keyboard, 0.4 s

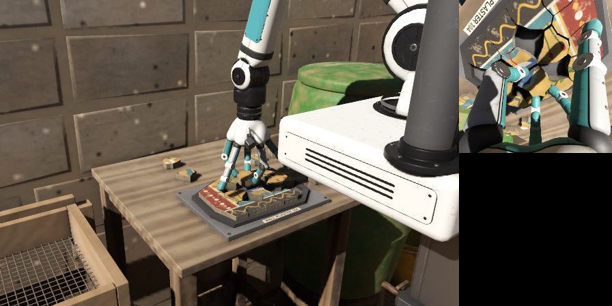R 50 426 924, 0 100 0, -57 0 82, 48, tips 0 -32 147, 102 -33 138, 19 25 147, -19 26 146, -106 -34 136. Base. Camera 488, 0 37 93, 100 -1 0

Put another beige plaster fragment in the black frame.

> f4 w1 x15
